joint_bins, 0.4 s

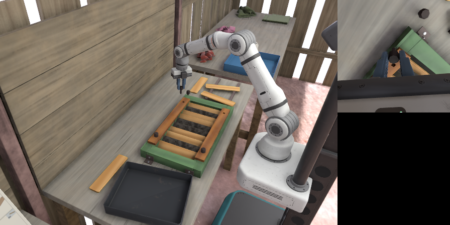R joints 14 37 82 0 62 26, 651 -149 926, -1 0 -100, -64 -77 1, 21. Torso joints 426. Base. Camera 13 1078 1733, 41 -70 -58, -86 -52 2

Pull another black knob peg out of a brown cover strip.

136 161 98 128 125 120 0 128 128 128 128
